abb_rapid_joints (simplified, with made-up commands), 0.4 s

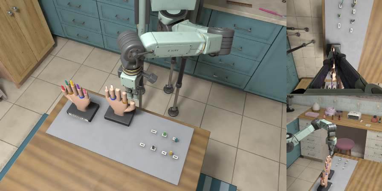R joints -28 117 72 94 61 105 -141, 646 -201 209, 0 1 -100, 92 -39 0, 2. Torso joints 619. Camera 1144 -201 919, -57 4 -82, 6 100 1
MoveAbsJ [-28.2,116.8,71.7,94.2,61.4,104.5,-141.1], v10, fine, tool0;
g_MoveTo 1.5;
Set_torso [619.1];

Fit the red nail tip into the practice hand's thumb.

MoveAbsJ [-29.6,115.5,72.4,97.8,61.9,102.6,-142.4], v60, fine, tool0;
g_MoveTo 0.0;
